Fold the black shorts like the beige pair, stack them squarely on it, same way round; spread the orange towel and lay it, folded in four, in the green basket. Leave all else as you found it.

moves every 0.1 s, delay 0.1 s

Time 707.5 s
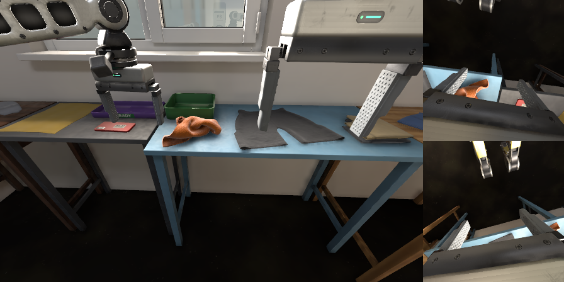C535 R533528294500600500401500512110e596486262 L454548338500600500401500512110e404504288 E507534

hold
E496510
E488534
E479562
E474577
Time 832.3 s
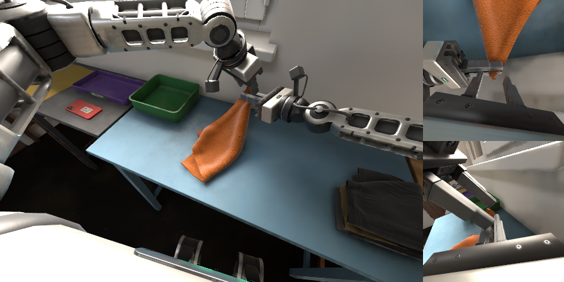C552 R524575354432522570571500570004e610543266 L527568352545582534440500580044e432524317 E514552

L494491499
L489486498
L486488496499499501500
L485493496498498502500
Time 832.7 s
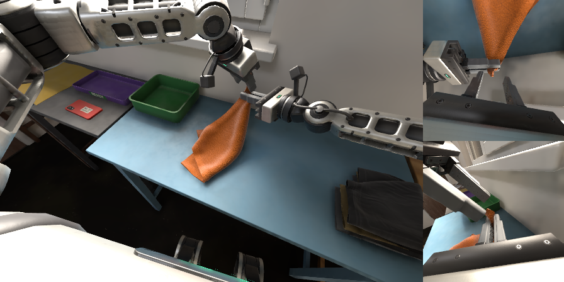C552 R524575354432522570571499570004e610543266 L524564351545582534440500580044e429523317 E514552

L482498496497495502500e488493496
L479502497496493503500
L477505496494491504500
L476506495494491504500
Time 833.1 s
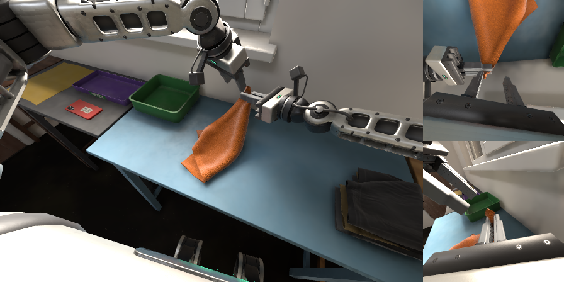C552 R524575354432522570571499570004e610543266 L516564349539586533434502575044e425520315 E514552

L475507495494491504500
L473508496494490504500
L474509497493490504500
L475510498493490504500
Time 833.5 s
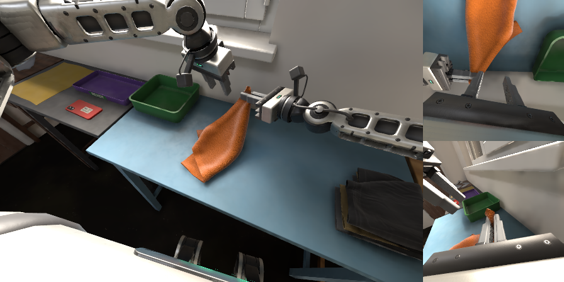C552 R524576354432522570571499570004e610543266 L504568347529591529422504563044e418521312 E514552

L476511499493490504500
L477512500493491503500
L479515501493492503500
L480518501493493503500e493504497
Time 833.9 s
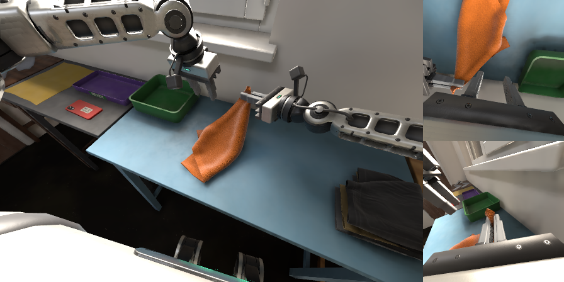C552 R524576354432522570571499570004e610543266 L495572347522595524415506552044e415522311 E514552

L482521500493493502500e493505497
L483523501493494502500e493508497
L484525502493494502500e495510498
L486525502494494502500e497510499
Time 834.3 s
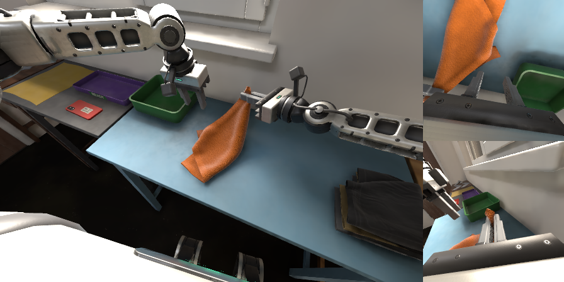C552 R524576354432522570571499570004e610543266 L487581347517597516410508543044e412524310 E514552

L487525502494494501500e498508498
L488524502495495501500
L490522502495496502500
L493518502496497502500
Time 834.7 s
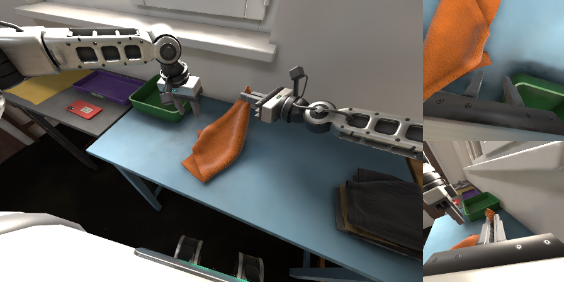C552 R524576354432522570571499570004e610543266 L482592348514599509407510535044e411528309 E514552

L496511501498498501500
hold
hold
hold
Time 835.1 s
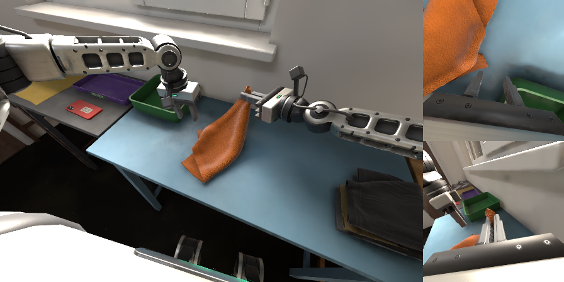C552 R524575354432522570571499570004e610543266 L480596348512599506406510532044e411530310 E514552

L501501502500502500494
L503503504499504500500
L504505504498505500500
L505507503498506500500
L505509502498507500500
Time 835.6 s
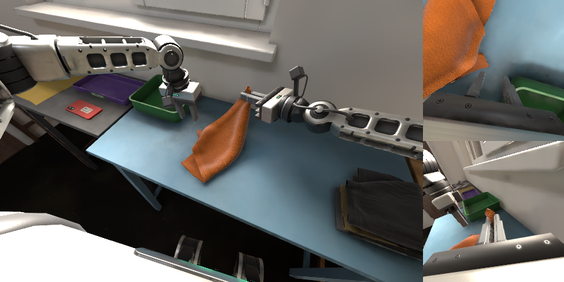C552 R524576354432522570571500570004e610543266 L481597350513599504407510536038e413531311 E514552

L505510502498508500500
L506512501498508500500
L506513500498507500500
L506514498499506500500
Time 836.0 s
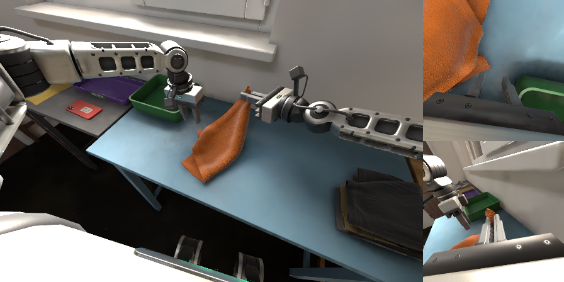C552 R524576354432522570571499570004e610543266 L483601350513599500412511546038e417533312 E514552

L506515497499505500500
L506516496
L506516496
L505515497
